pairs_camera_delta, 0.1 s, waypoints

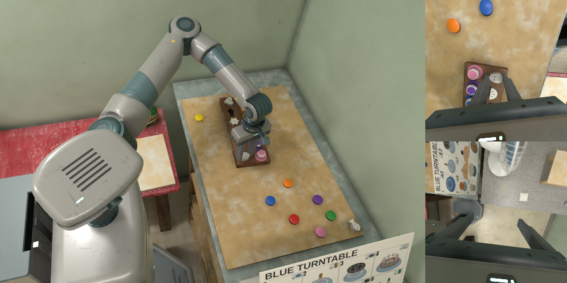R 183 446 369, -7 59 81, 24 79 -56, 128. L 118 48 1178, -7 58 81, -88 35 -33, 38. Base. Camera 1888, 6 -59 -81

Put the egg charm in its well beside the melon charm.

R: position x=+0 y=+0 z=+0 | L: position x=+0 y=+4 z=+5 rotation rx=+0.0 ry=-0.2 rz=-0.2 grip=-5 | base forward=+0 left=+0 turn_left=+0.0
